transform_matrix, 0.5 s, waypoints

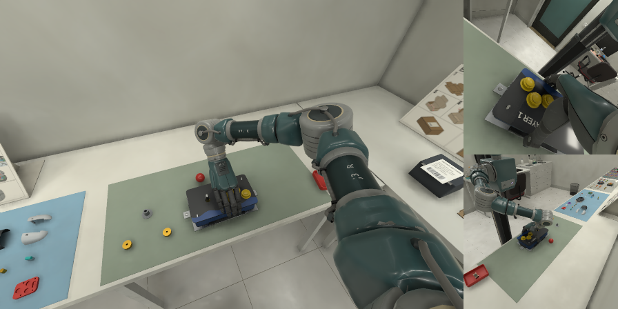R 472 -149 39, -7 -1 -100, -100 -1 7, 96, tips 16 -21 118, 21 116 119, 5 114 121, -12 114 119, -29 106 101. Base. Head -20 46. Camera 130 -31 607, 65 -24 -72, -34 -94 0
matrix: 0.012 -0.997 -0.071 0.472 -1.000 -0.011 -0.010 -0.149 0.010 0.071 -0.997 0.039; gripper: 0.096; thumb: 0.016 -0.021 0.118; index: 0.021 0.116 0.119; middle: 0.005 0.114 0.121; ring: -0.012 0.114 0.119; little: -0.029 0.106 0.101
base: 0.000 0.000 0.000
head: -0.351 0.799

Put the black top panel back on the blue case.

matrix: 0.020 -0.998 -0.067 0.472 -1.000 -0.020 -0.011 -0.148 0.010 0.067 -0.998 0.055; thumb: 0.015 -0.030 0.112; index: 0.021 0.123 0.112; middle: 0.005 0.123 0.114; ring: -0.012 0.124 0.110; little: -0.029 0.119 0.091
